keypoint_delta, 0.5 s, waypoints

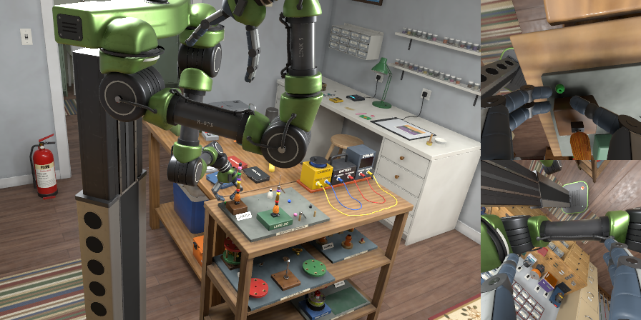R -24 207 925, -36 93 8, 89 37 -26, 126, tips 0 -75 145, 12 74 147, -12 74 147. L 19 982 1620, 4 99 -13, 96 0 29, 24, tips 0 21 130, 12 -20 131, -12 -20 130. Base. Camera 1884, 4 44 90, 100 -8 0

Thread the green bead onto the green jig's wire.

R500500501500500499499500499t500500500 L500524503503500500494500497t500500500i500500500m500500500 B500500500
